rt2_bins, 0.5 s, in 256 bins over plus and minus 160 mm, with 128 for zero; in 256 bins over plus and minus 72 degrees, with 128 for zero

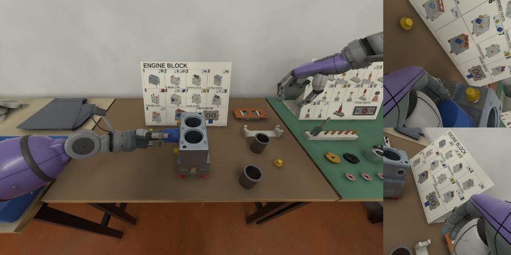R 531 -317 1043, 0 0 -100, 71 71 0, 38, tips 15 20 124, 24 73 125, 6 74 125, -10 40 66. L 470 82 939, 2 -100 -1, -68 -2 74, 42, tips 16 -18 124, 24 -75 125, 7 -75 125, -10 -41 57. Base. Head 0 45. Camera 182 0 1266, 71 0 -71, 0 -100 0

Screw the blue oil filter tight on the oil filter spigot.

0 128 128 128 128 128 128 152 128 128 128 128 128 128 128 128 128 128 128 128 128 126 129 129 68 127 183 128 125 128 128 130 128 128 130 127 128 127 127 128 128 128 128 128
